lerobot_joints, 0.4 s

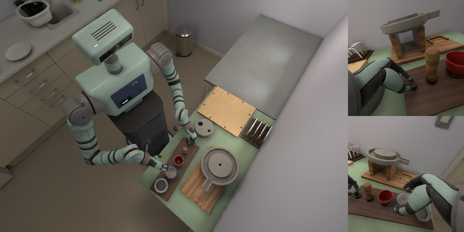R joints 15 25 -25 130 52 -94 84, 402 -81 949, 0 50 -86, 100 -1 0, 48, tips 13 9 104, 18 70 106, 3 70 105. L joints 0 19 -29 117 15 -73 92, 402 120 827, 21 -45 -87, -91 -41 0, 5, tips 13 -27 104, 13 -52 105, 5 -37 63. Torso joints 305. Base. Camera 596 -139 1876, -35 27 -90, 67 74 -4
{"right_j1.pos": 15.2, "right_j2.pos": 25.4, "right_j3.pos": -24.7, "right_j4.pos": 129.5, "right_j5.pos": 51.7, "right_j6.pos": -93.7, "right_j7.pos": 84.0, "right_grip.pos": 59, "right_thumb_x.pos": 12.8, "right_thumb_y.pos": 9.3, "right_thumb_z.pos": 104.5, "right_index_x.pos": 17.8, "right_index_y.pos": 69.8, "right_index_z.pos": 105.6, "right_middle_x.pos": 3.4, "right_middle_y.pos": 69.7, "right_middle_z.pos": 105.3, "left_j1.pos": -0.5, "left_j2.pos": 18.8, "left_j3.pos": -28.7, "left_j4.pos": 117.5, "left_j5.pos": 14.6, "left_j6.pos": -73.3, "left_j7.pos": 92.4, "left_grip.pos": 6, "left_thumb_x.pos": 12.7, "left_thumb_y.pos": -27.0, "left_thumb_z.pos": 104.4, "left_index_x.pos": 13.0, "left_index_y.pos": -52.3, "left_index_z.pos": 105.2, "left_middle_x.pos": 5.4, "left_middle_y.pos": -36.6, "left_middle_z.pos": 62.6, "t1.pos": 304.7, "forward.pos": 0.0, "left.pos": 0.0, "turn_left.pos": 0.0}

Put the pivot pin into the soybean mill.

{"right_j1.pos": 15.2, "right_j2.pos": 25.4, "right_j3.pos": -24.7, "right_j4.pos": 129.5, "right_j5.pos": 51.7, "right_j6.pos": -93.7, "right_j7.pos": 84.0, "right_grip.pos": 60, "right_thumb_x.pos": 12.7, "right_thumb_y.pos": 8.9, "right_thumb_z.pos": 103.7, "right_index_x.pos": 17.7, "right_index_y.pos": 69.8, "right_index_z.pos": 105.7, "right_middle_x.pos": 3.4, "right_middle_y.pos": 69.8, "right_middle_z.pos": 105.4, "left_j1.pos": -0.5, "left_j2.pos": 18.8, "left_j3.pos": -28.7, "left_j4.pos": 117.5, "left_j5.pos": 14.6, "left_j6.pos": -73.3, "left_j7.pos": 92.4, "left_grip.pos": 0, "left_thumb_x.pos": 12.7, "left_thumb_y.pos": -31.1, "left_thumb_z.pos": 104.4, "left_index_x.pos": 13.0, "left_index_y.pos": -48.2, "left_index_z.pos": 105.2, "left_middle_x.pos": 4.8, "left_middle_y.pos": -36.6, "left_middle_z.pos": 62.5, "t1.pos": 304.7, "forward.pos": 0.0, "left.pos": 0.0, "turn_left.pos": 0.0}
